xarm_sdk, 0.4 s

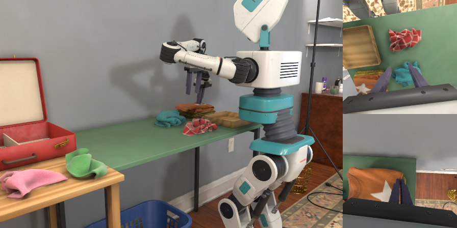R 650 -163 77, 24 0 -97, -8 -100 -2, 5. L 407 154 202, 14 0 -99, -1 100 0, 60. Base. Camera -746 1353 421, 73 -66 -20, -67 -74 0
right.set_servo_cartesian([650.0, -163.2, 77.2, -178.9, -14.1, -5.1])
right.set_gripper_position(31)
left.set_servo_cartesian([407.5, 153.9, 202.3, -179.8, 8.2, -179.5])
left.set_gripper_position(401)
base.move(0.0, 0.0, 0.0)

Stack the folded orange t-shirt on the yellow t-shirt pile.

right.set_servo_cartesian([650.6, -166.4, 78.7, -178.9, -14.0, -5.2])
right.set_gripper_position(124)
left.set_servo_cartesian([407.5, 153.8, 202.3, -179.8, 8.2, -179.5])
base.move(0.1, 0.0, 0.0)
